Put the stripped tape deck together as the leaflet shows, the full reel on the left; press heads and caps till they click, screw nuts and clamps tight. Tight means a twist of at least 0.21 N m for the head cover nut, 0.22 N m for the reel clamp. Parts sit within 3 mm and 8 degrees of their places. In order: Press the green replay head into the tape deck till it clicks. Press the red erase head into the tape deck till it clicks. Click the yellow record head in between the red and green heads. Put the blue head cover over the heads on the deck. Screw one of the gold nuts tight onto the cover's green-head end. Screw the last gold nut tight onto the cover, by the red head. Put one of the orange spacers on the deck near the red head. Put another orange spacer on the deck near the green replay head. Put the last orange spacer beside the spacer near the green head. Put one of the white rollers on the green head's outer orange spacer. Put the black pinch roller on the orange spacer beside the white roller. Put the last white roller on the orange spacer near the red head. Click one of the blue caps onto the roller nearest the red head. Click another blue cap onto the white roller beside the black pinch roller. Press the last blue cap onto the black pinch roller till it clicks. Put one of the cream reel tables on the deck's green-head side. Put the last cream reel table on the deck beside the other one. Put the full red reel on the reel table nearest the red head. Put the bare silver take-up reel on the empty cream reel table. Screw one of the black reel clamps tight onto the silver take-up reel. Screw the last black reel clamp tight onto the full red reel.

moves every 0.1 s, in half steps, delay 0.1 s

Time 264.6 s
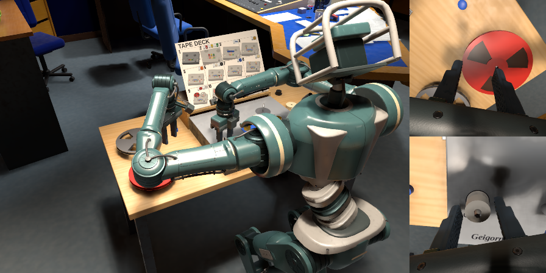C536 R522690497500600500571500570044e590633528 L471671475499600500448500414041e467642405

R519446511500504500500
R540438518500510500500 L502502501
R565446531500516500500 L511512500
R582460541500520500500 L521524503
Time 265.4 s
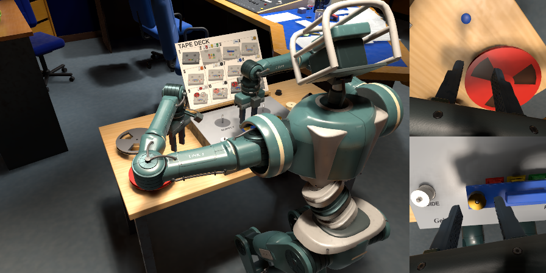C536 R549675510500600501586500552044e617624544 L481684476499600500448500414038e467643404

R597498548500524500500 L559572505
R599498548501524498500 L553568504
R599498548499524497500 L536554503
R597498548499524497500 L519538502
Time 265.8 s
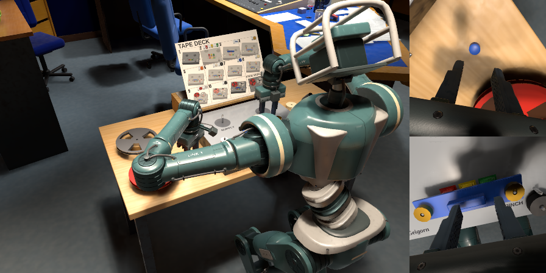C536 R570674520499600501593500536044e639625550 L492698477499600500448500414038e467646406

R598498546498524499500 L506520501
R598496546500524500500
R597496548501524498500
R597498548501524498500
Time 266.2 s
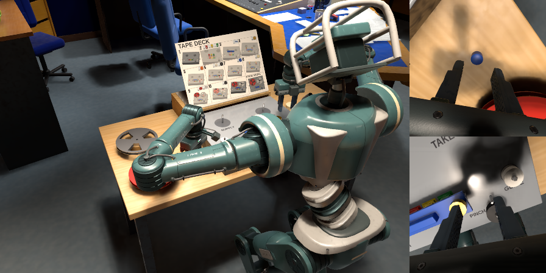C536 R591673530499600501598501519044e664627548 L493700477500600501448500414038e467646407

R597498548501524498500
R598496546499524497500
R597496548498524499500
R597498548500524500500
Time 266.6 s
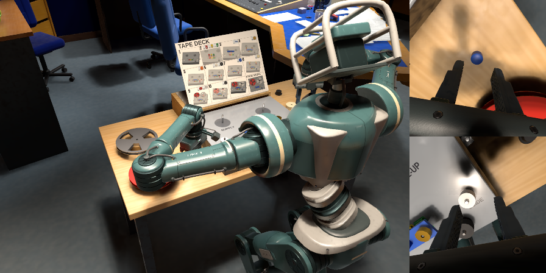C536 R614673542499600500600501499044e686631540 L493700477500600501448500414038e467646406

R597498548501524498500
R598496546501524498500
R595496547500524500500
R595496547500524500500
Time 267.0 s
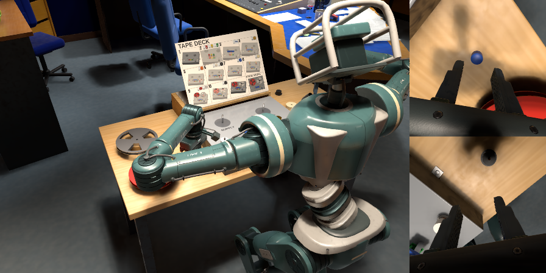C536 R632672550499600500599501483044e702636528 L493700477500600501448500414038e467646406

R592496545501522498500
R585498540501520498500
R565498531501516498500
R545498522501512498500
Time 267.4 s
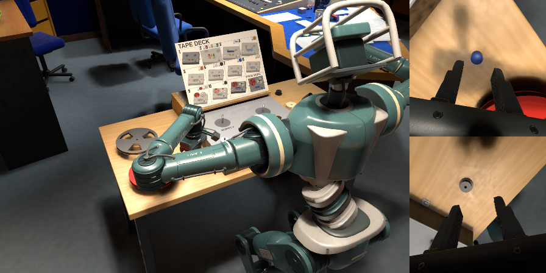C536 R649671559500600500595500469044e709638518 L493700477500600501448500414038e467646406

R521500512
R507500503
R500500500500500500500
hold
L500502500
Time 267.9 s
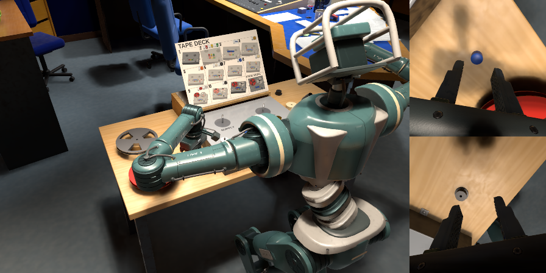C536 R652671560500600500594500467044e710639517 L493700477500600501448500414038e467646407

L502510501
L502522501
L502538501
L502546501
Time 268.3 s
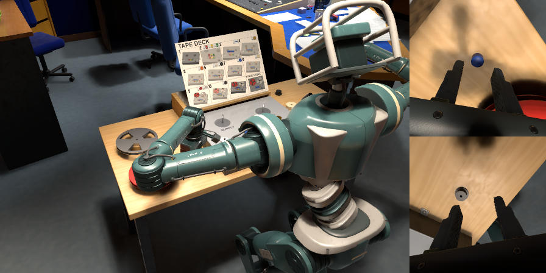C536 R652671560500600500594500467044e710639517 L493705477500600500448500414038e467647407

L499542502
L499530502
L500516500
hold
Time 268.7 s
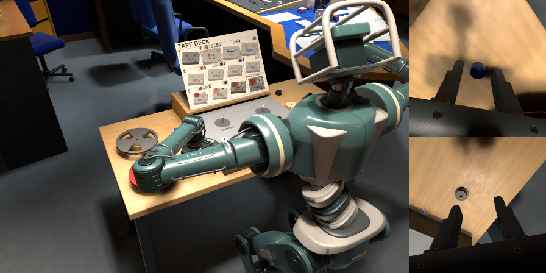C536 R652671560500600500594500467044e710639517 L493711477500600500448500414038e467649407

hold
L500500500500500500462
hold
hold
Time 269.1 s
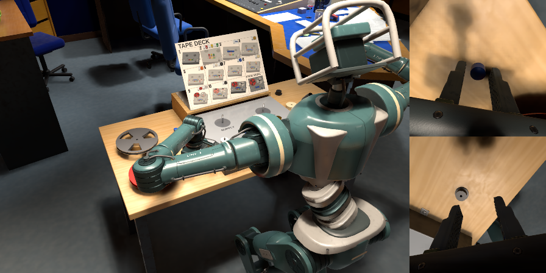C536 R652671560500600500594500467044e710639517 L493711477500600501448500414023e467649407

hold
hold
hold
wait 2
L502486501
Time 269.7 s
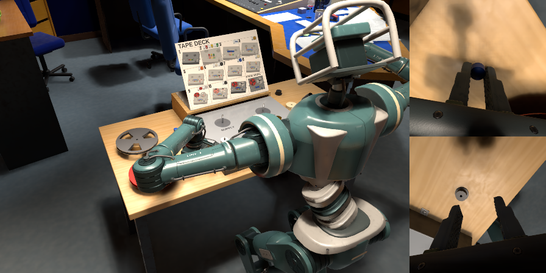C536 R652671560500600500594500467044e710639517 L493711477500600500448500414019e467649407

L505468502
L517450512500502500500
L532440521500506500500
L545432531500510500500
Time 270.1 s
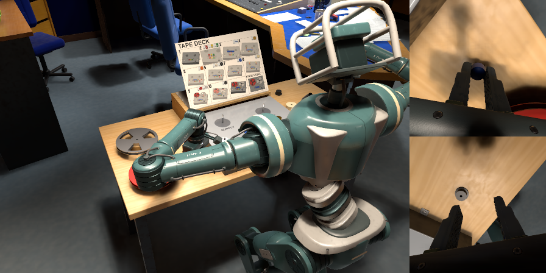C536 R652671560500600500594500467044e710639517 L497702480500600501447501415019e466649411

L553430534500512500500e491500575
L555428538500512500500e495498590
L555430538500510500500e500496594
L561440540498510499500e503494597
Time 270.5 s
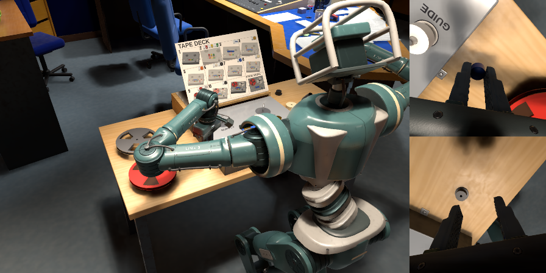C536 R652671560500600501594500467044e710639517 L508687487500600501440501420019e464649429

L563452541498512499500e511476599
L555468538500512500500e512468580
L543484530500510500500e510468555
L529504518501506498500
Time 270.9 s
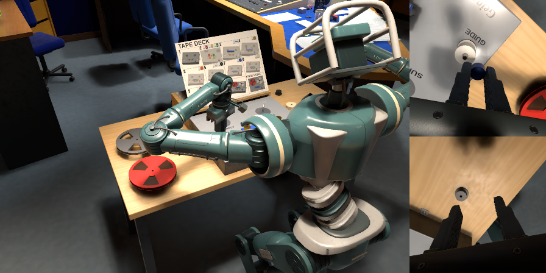C536 R652671561500600500594500467044e710639517 L519680495500600500434500425019e467644446

L516516509
L505516502
hold
hold
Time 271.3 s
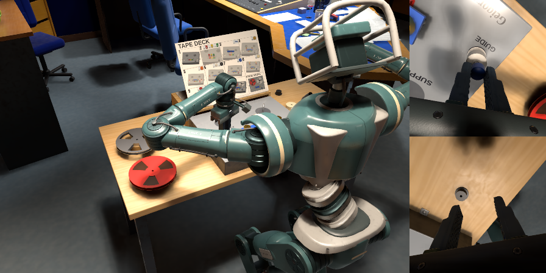C536 R652671560500600500594500467044e710638517 L522682496500600500433501426019e467644447

hold
L499508502
L498514504
L499516502
L500516500
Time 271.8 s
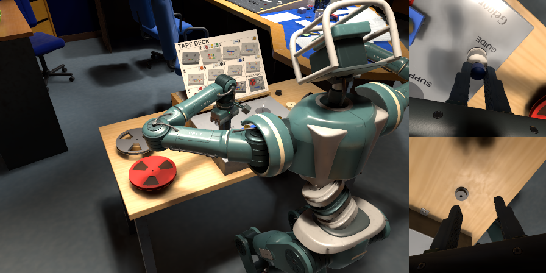C536 R652671560500600500594500467044e710638517 L521684497500600500433501426019e467645447

L500516500
L500514500
L500508500
hold
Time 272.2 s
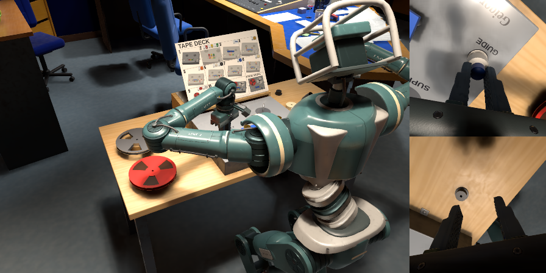C536 R652671560500600501594500467044e710638517 L522686497500600501433501426019e467646447

hold
L500512500
L500518500
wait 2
L498510499
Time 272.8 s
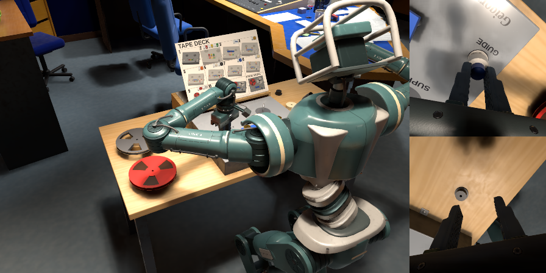C536 R652671560500600501594500467044e710638517 L522686497500600501433501426019e467646447

L498504499
L500502500
L500498500
hold
hold
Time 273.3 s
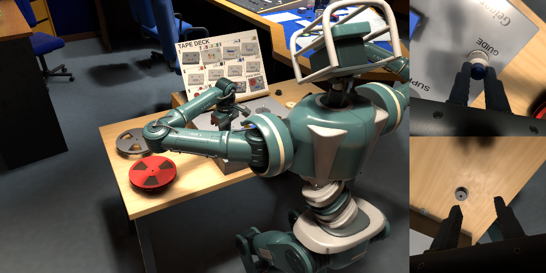C536 R652671560500600500594500467044e710638517 L522686497501600501433501426019e467646447

L500500500
hold
L500502500
hold
hold
L500502500500500500515
L500502500500500500513
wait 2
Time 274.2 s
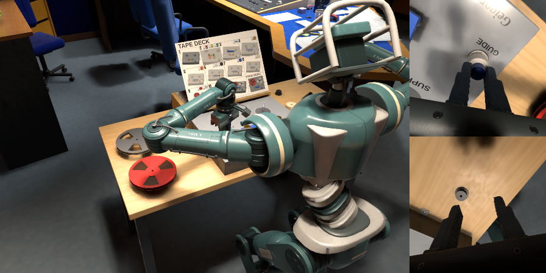C536 R652671560500600500594500467044e710638517 L522687497501600501433501426024e467646447

hold
hold
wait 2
L500482500500500500506
L497468501
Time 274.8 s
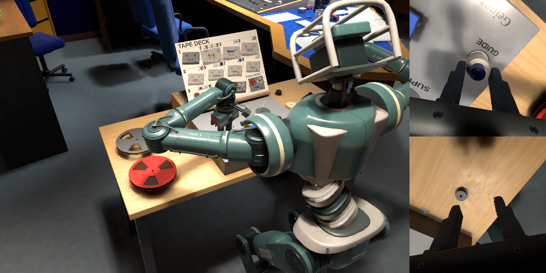C536 R652671560500600500594500467044e710638517 L522686497501600501433501426032e467646447

L491464509500496500500
L480474520498492499500
L462486536497484497500
L447500551498478495500
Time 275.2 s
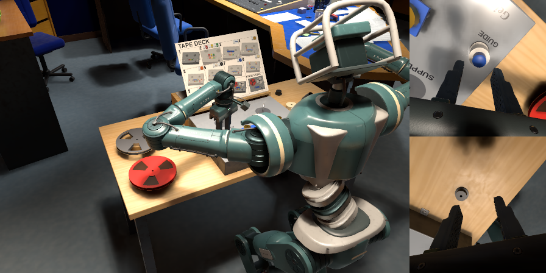C536 R652671560500600500594500467044e710638517 L519680500501600500436501423038e467644448

L432508564498472495500
L427510570498470495500
L426510572498470495500
L426510572498470495500
